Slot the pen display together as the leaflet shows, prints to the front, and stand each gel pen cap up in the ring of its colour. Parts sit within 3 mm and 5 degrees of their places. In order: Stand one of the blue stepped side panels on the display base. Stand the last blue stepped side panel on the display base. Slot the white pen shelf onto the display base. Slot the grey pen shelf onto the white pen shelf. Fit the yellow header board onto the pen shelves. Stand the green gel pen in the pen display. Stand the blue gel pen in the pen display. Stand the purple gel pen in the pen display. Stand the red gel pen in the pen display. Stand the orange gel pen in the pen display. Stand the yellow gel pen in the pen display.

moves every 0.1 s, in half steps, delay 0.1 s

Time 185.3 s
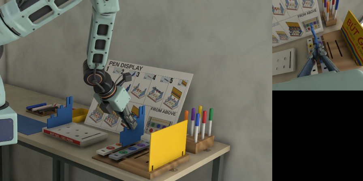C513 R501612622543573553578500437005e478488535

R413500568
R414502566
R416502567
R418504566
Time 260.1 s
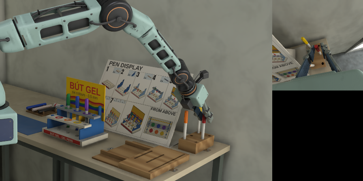C513 R571610647546568557578500437027e486514558

R500500500500500500473
hold
hold
hold
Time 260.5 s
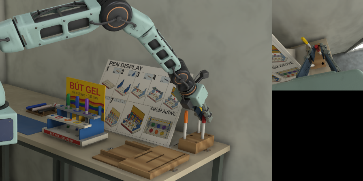C513 R571610647546568557578500437017e486514557

hold
hold
hold
hold
R500478500
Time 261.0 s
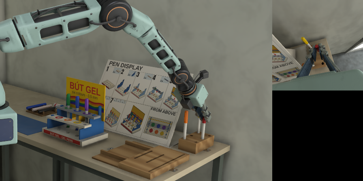C513 R571610647546568557578500437011e486514557

R500454500
R495426496e483448489
R487412490e476432479
R468412472500500500500e469416470
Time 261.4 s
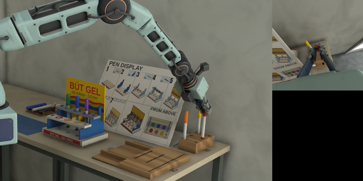C513 R570601647546568557578500437011e484507556

R449424457
R434446446
R424464438
R419480434
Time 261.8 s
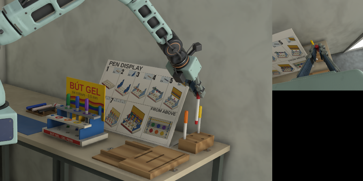C513 R560585639547567557578499437011e476488547

R415490434
R412498441
R405500452
R399502471e458462476
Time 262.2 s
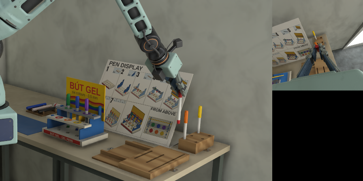C513 R539582623547567557578499437011e466474531

R394502490e455462499
R392502509e454464516
R395502519499500502500e455466529
R397502529e455470540
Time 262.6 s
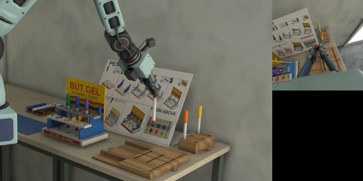C513 R519582621547567557578500437011e458468531

R399502534e456476544
R401502539
R402500543
R404500549
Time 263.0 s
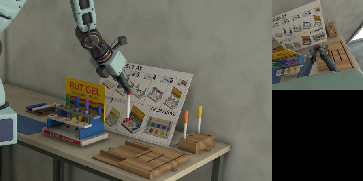C513 R495582629546568557578500437011e446462543

R405502551
R407502552
R408502555
R410500555
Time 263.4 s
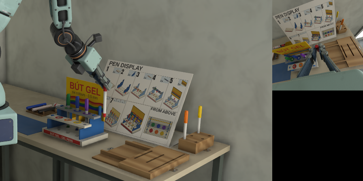C513 R474582641546568557578500437011e439461555

R412500556
R411502558
R410506560
R411510558
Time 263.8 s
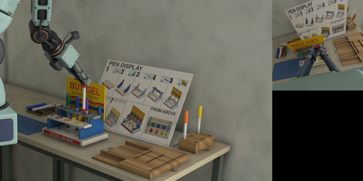C513 R454583653546568557578500437011e434464566

R413514557
R428524548
R443532537
R469532522
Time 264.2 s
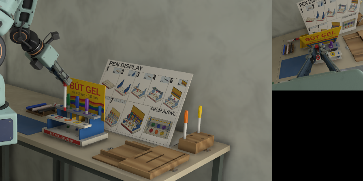C513 R438586663546568557578500437011e432469577

R487528510
R497516501
R498506499
hold
